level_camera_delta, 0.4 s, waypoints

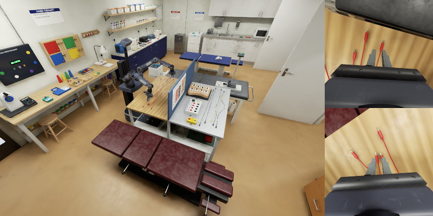R -229 1190 1587, -22 95 -22, -67 2 75, 18. L 178 1190 2346, 11 95 29, 96 -2 -28, 17. Base. Camera 1270, -1 64 77, 100 2 0

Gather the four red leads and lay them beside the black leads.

R512530494498481505500 L516530506505520501500 B500500500
